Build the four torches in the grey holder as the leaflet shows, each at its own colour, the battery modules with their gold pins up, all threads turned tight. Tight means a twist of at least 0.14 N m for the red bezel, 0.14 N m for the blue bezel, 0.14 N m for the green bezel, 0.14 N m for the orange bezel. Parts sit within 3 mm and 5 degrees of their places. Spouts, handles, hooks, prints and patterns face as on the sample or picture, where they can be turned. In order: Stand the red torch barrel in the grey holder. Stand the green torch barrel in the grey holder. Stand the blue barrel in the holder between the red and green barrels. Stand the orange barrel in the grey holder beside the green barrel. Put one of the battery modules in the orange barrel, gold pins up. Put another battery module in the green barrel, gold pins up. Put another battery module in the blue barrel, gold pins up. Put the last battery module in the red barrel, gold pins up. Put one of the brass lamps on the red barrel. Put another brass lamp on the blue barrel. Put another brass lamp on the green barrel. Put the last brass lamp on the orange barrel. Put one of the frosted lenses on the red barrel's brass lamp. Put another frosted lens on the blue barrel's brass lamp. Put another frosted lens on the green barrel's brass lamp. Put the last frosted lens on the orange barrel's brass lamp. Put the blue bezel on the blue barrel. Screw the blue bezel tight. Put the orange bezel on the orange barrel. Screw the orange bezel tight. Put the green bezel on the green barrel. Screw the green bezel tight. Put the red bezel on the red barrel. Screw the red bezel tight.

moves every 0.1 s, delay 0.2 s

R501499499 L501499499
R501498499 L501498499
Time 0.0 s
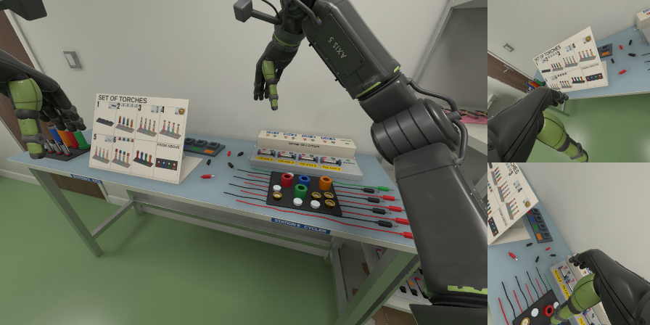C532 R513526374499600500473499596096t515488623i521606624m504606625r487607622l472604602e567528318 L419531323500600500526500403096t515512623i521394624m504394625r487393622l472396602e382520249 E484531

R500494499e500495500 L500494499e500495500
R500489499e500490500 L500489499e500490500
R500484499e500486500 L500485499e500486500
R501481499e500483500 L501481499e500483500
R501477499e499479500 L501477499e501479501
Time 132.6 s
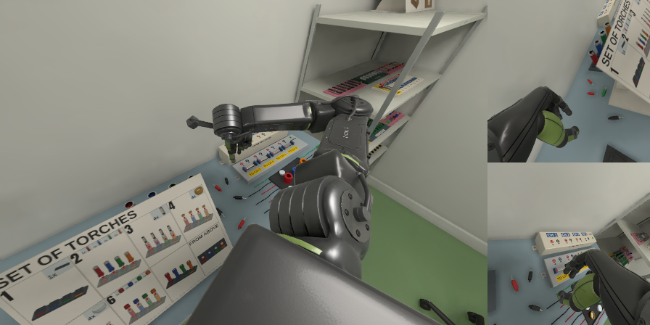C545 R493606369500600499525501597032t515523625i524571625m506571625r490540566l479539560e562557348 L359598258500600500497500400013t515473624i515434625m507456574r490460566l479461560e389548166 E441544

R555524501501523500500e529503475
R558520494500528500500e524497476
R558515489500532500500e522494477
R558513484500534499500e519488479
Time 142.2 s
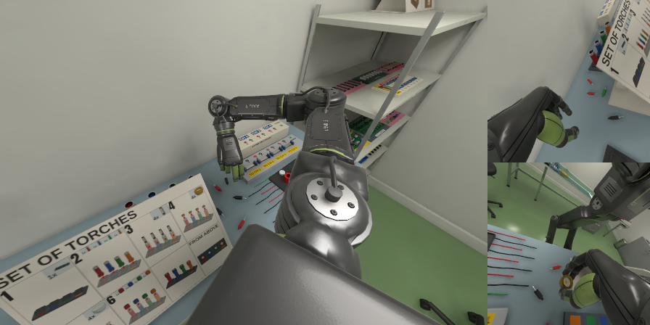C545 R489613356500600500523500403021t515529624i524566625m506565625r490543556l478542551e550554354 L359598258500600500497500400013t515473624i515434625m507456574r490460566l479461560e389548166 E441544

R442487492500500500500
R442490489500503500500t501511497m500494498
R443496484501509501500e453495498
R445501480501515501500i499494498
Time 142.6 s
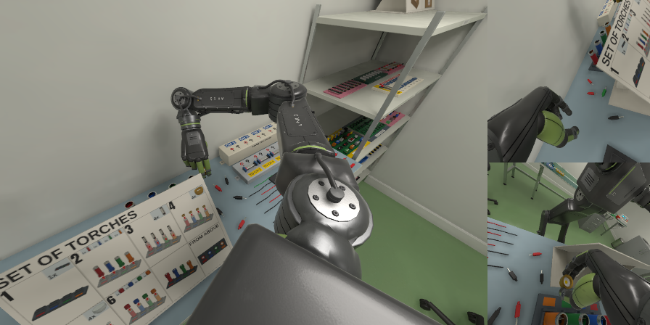C545 R463607353501600500523499403021t515530624i524566625m506565625r490543556l478542551e527552358 L359598258500600500497500400013t515473624i515434625m507456574r490460566l479461560e389548166 E441544

R447505477501520501500
R447508475501524501500
R447510475500527500500t501512497
R446510476500528501500t501513497m500493498
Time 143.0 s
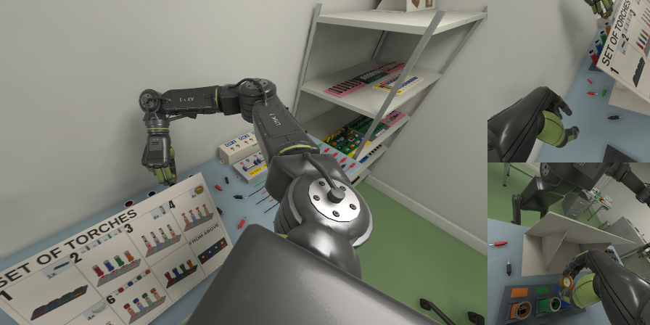C545 R438607344501600500499500400021t515530624i524566625m506565625r490543556l478542551e509550357 L360597258500600500497500400013t515473624i515434625m507456574r490460566l479461560e389547166 E441544

R449510478501526501500i499494499
R454510481501524501500
R468511487501517501500
R483512494500510501500t501510497i499495499m500495498
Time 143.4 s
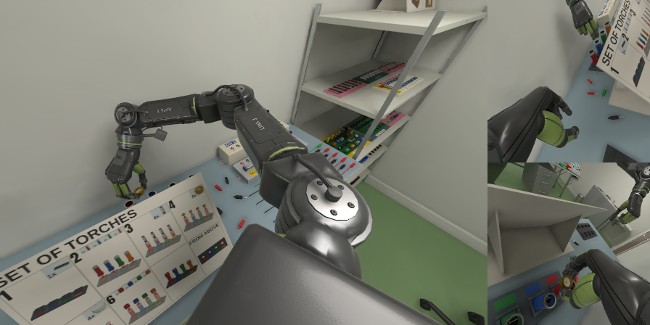C545 R414612334501600500460500408021t515530624i524566625m507565625r490543556l478542551e496552353 L360597258500600500497500400013t515473624i515434625m507456574r490460566l479461560e390547166 E441544

R494508498500505501500t501508498i499496499m500496498
Rt501507498i500497499m500496499
Rt501506499r499499501
hold
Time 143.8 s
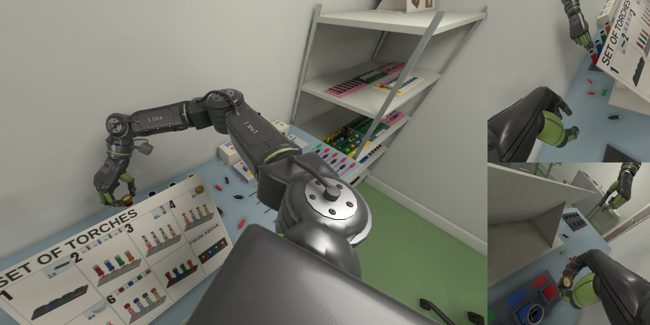C544 R407616332501600500448500414021t515529624i523566625m507565625r490543556l478542551e490554351 L360597258500600500497500400013t515473624i515434625m507456574r490460566l479461560e390547166 E441544

Rt501507498
hold
Rm499497498l500500501
R502499500i499497499r500500501
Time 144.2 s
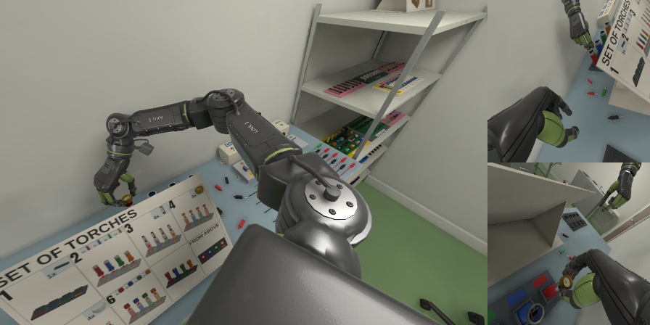C544 R407616332500600500448500414021t516529624i524566625m507565626r489542557l478542551e490554351 L360597258500600500497500400013t515473624i515434625m507456574r490460566l479461560e390547166 E441544

Rt501510498i499496499m500495498
Rt501513497i499494499m500494498r500501499l501500499
Rt501515496i499493498m500493498
Rt501514496
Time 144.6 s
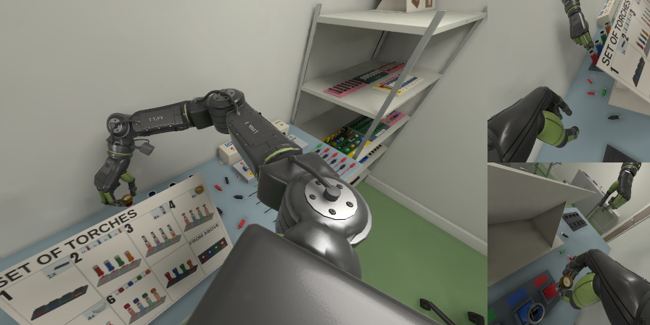C545 R407616332500600500448500414021t516529624i524566625m506565625r490542557l478542552e490554351 L360597258500600500497500400013t515473624i515434625m507456574r490460566l479461560e390547166 E441544

R498499500t500512497m500494498
R492501502t500511497i499494499
R490505503t500510497i499495499m500495498
R495511502
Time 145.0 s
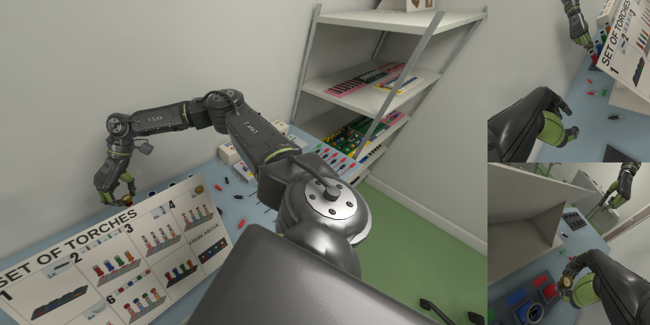C545 R406616332500600500448500414021t515530624i524566625m506565625r490543556l478542551e490554351 L360597258500600500497500400013t515473624i515434625m507456574r490460566l479461560e390547166 E441544

R500511500t501509498i499496499m500496499
Rt501508498
hold
hold
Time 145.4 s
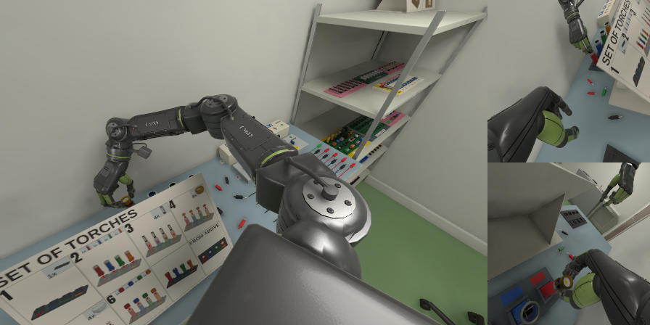C545 R404620333500600500448500414021t515529624i523566625m506565625r490543556l478542551e487557349 L360597258500600500497500400013t515473624i515434625m507456574r490460566l479461560e390547166 E441544

R501499500
R501501500t500508498
R501505500
R501507500
R501506499
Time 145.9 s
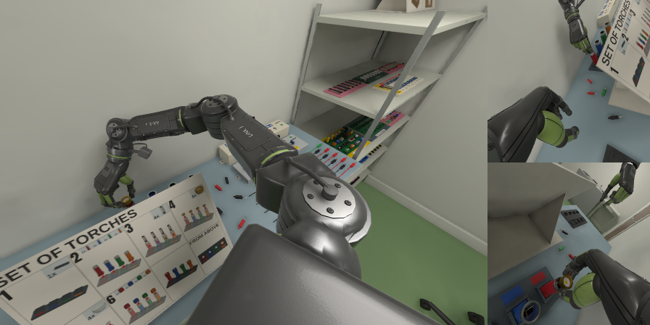C544 R404621333500600500448500414021t515529624i523566625m506565625r490543556l478542551e487557349 L360597258500600500497500400013t515473624i515434625m507456574r490460566l479461560e390547166 E441544

R501504499
hold
hold
hold
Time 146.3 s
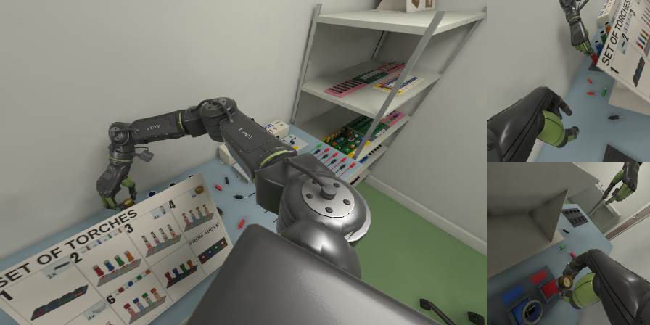C545 R404624333500600500448500414021t515529624i523566625m506565625r490543556l478542551e486559349 L360597258500600500497500400013t515473624i515434625m507456574r490460566l479461560e390547166 E441544

Rt500504499i500498499m500498499
Rt500499500i500499500m500499500
Rt500498500i500502500m500502500
R502497500t500496500i500504500m500505500
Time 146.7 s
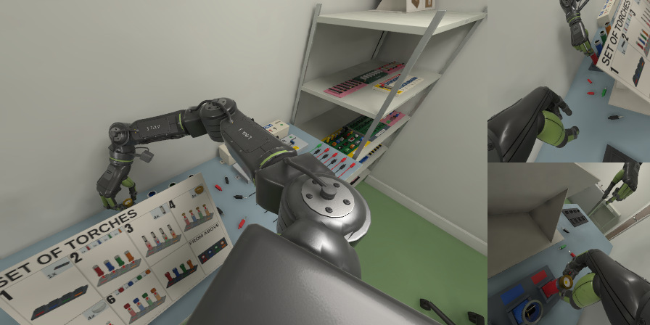C544 R404624333500600500448500414022t515529624i523566625m506566625r490543556l478542551e486559349 L360597258500600500497500400013t515473624i515434625m507456574r490460566l479461560e390547166 E441544

R503489500t500494500i500507500m500507500r500499502l500499501
R507480501500501500500i500504500m500505500r500500504l500499504
R524479504500505500500i500501500m500502500r500499504l500499503
R544485508500509500500t500499500r500499503l501499505
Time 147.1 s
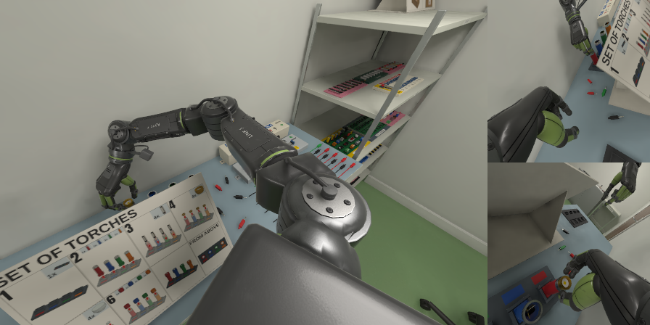C545 R404621333500600500448500414033t515523624i523572625m506571626r490542557l478541552e487558349 L360597258500600500497500400013t515473624i515434625m507456574r490460566l479461560e390547166 E441544

R556491512500512500500r500497504
R561496514500512500500r500498504l501499504
R563500515500512500500l500500502e566496508
R561503516499511500500r500500502l500500502e564498501
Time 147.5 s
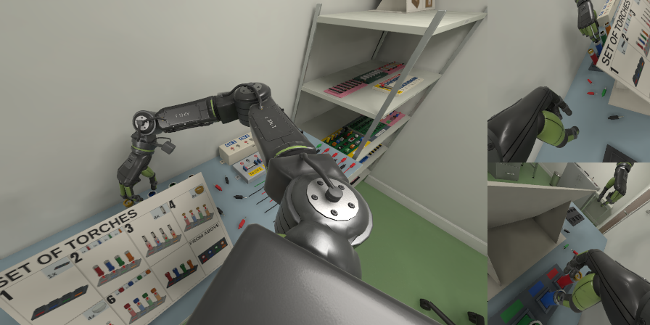C545 R423615338500600501436500423035t515522624i523572625m506572625r490540563l479539557e506552357 L360597258500600500497500400013t515473624i515434625m507456574r490460566l479461560e390547166 E441544

R558504519499509500500
R559506522500508499500r500500501
R559506523500508499500
R557507523500508500500
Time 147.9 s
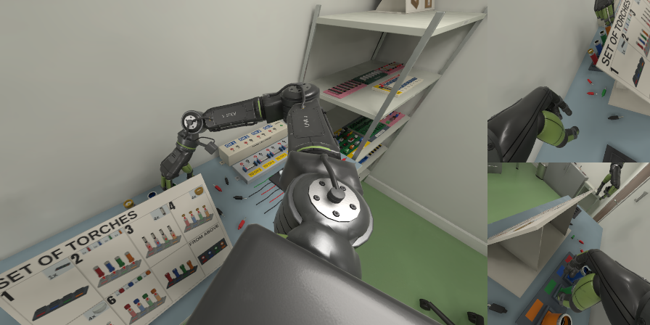C545 R450618346499600500425500434035t515521624i523572625m506572625r490540565l478539560e536553357 L360598258500600500497500400013t515473624i515434625m507456574r490460566l479461560e389548166 E441544

R558508522500510500500
R558509521500512499500
R558510518500514499500
R558510516500516500500e544505466
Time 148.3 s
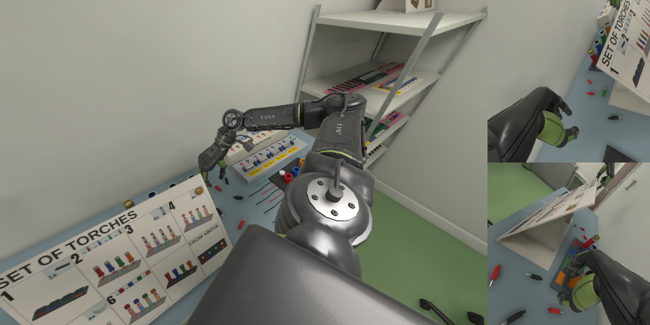C545 R476622356499600500416500446035t515521624i523572625m506572625r490540566l478539560e560555349 L359598258500600500497500400013t515473624i515434625m507456574r490460566l479461560e389548166 E441544

R560510515500517500500e542505463
R560509515500517500500e536504463
R559509515500517499500e529504465
R559510516500516499500
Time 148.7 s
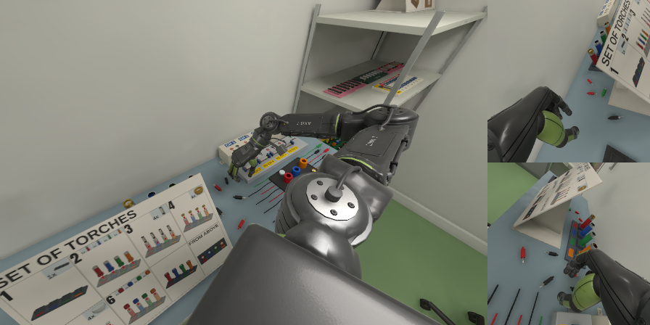C545 R502626364499600500405499468035t515521624i523572625m506572625r490540566l478539560e580557334 L359597258500600500497500400013t515473624i515434625m507456574r490460566l479461560e389548166 E441544

R559510518500515500500
R559510518500515500500e515504475
R559508517500515500500e512508477
R560507517500515499500e509507481
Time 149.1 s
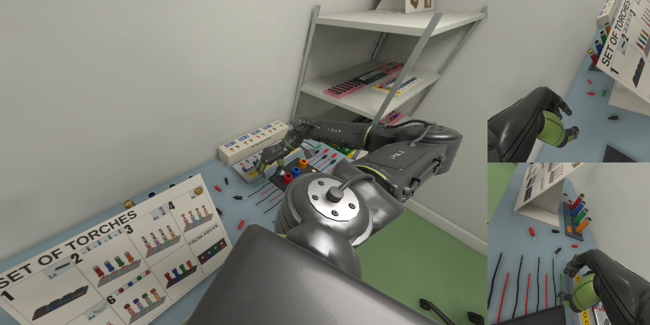C544 R528632372499600500400499492035t515521624i523572625m506572625r490540566l478539560e590558320 L359598258500600500497500400013t515473624i515434625m507456574r490460566l479461560e388548167 E441544

R559508517500516499500e506505486
R559509518500516500500e503508492
R556508517501516500500e501509496
R551509514501515499500e500510497
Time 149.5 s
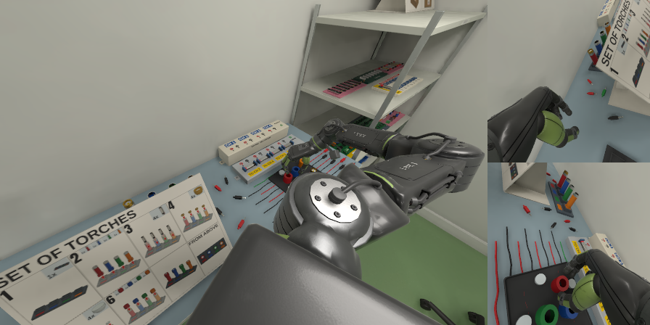C544 R555636380500600500401500516035t515521624i523572625m506572625r490540566l478539560e594561311 L359598258500600500497500400013t515473624i515434625m507456574r490460566l479461560e388548167 E441544

R537510510500511499500
R521510506500506499500
R508505503
R502501500
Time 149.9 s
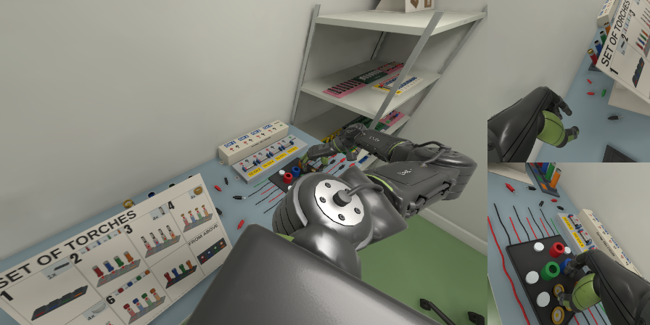C544 R575641385499600500406500535035t515521624i523572625m506572625r490540566l478539560e594566310 L359598258500600500497500400013t515473624i515434625m507456574r490460566l479461560e388548167 E441544

hold
R500499498500501500500
hold
R500499499
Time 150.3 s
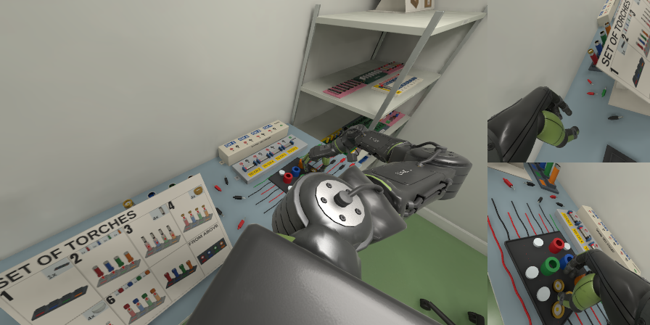C544 R576642386500600500407500536035t515521624i523572625m506572625r490540566l478539560e594567311 L359598258500600500497500400013t515473624i515434625m507456574r490460566l479461560e388548167 E441544

hold
hold
R499498499
R498498499
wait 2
